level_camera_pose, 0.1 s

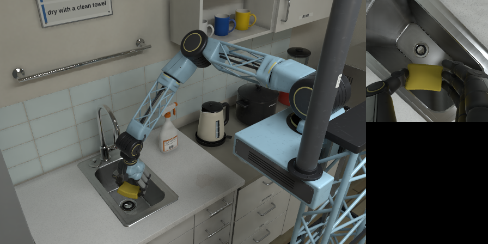R -231 1093 1152, -7 98 19, 97 11 -21, 79, tips 0 -56 176, 30 43 178, 0 47 179, -30 47 179. Camera 2040, 0 55 84, 100 0 0
R442773538493598519597511479079t500500500i500500500m500500500r500500500

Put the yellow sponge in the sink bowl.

R442785539493598519597511479065t500503500m500497500r500498500
